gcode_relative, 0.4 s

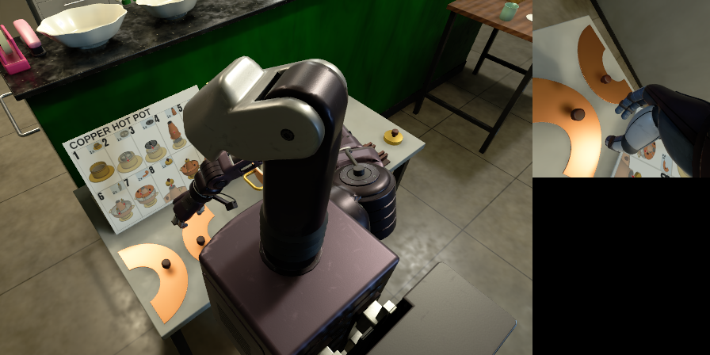R 483 -61 874, 34 -18 -93, 8 98 -16, 35, tips 12 16 104, 20 64 105, 5 63 105, -9 34 55, -18 33 50. Base. Camera -93 152 1694, 51 -42 -75, -63 -77 0

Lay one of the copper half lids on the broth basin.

G91 G1 X-19.6 Y-0.4 Z-36.1 A-2.4 B-4.8 C-0.1 S35.3
